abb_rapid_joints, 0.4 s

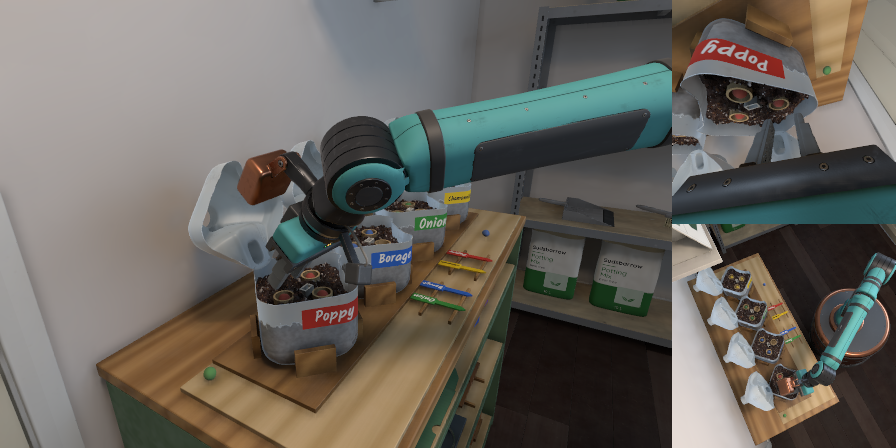R joints -52 3 98 -30 54 53, 577 516 160, 60 11 -79, -19 98 -1, 29. Camera 124 787 436, 73 -59 -36, -64 -77 -2
MoveAbsJ [-52.2,2.6,97.6,-30.5,53.9,53.3], vmax, fine, tool0;
g_MoveTo 28.9;

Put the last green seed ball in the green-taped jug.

MoveAbsJ [-58.5,13.5,86.8,-45.0,66.3,78.9], vmax, fine, tool0;
